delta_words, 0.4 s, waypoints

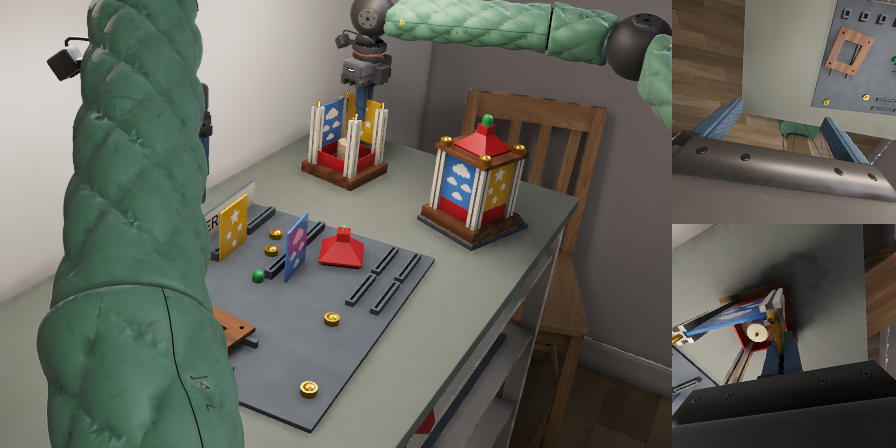R 105 590 1548, 0 100 0, 62 0 79, 3. L -144 369 665, 0 100 0, 52 0 85, 110. Base. Camera 709, 4 48 87, 100 -8 0

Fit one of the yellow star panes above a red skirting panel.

R right 1 down 12 near 1 tipaway 0 close 3 L right 0 B500500500
